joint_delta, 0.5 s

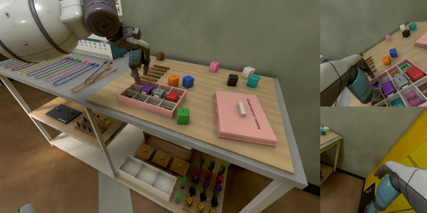R joints 43 98 18 109 93 -76 22, 635 -538 248, 0 0 -100, 100 0 0, 119, tips 21 -14 152, 30 130 154, 6 130 155. L joints 119 91 -68 129 68 -78 54, 609 459 112, 4 1 -100, -97 -25 -4, 25, tips 21 -27 153, 22 -90 155, 9 -54 93. Torso joints 269. Base. Head 40 39. Camera 246 55 378, 59 50 -63, 64 -77 0

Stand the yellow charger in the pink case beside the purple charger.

R499501500500500500500500 L502498505491505498491500t500500500i500501500m500500500 B500500500 E499500
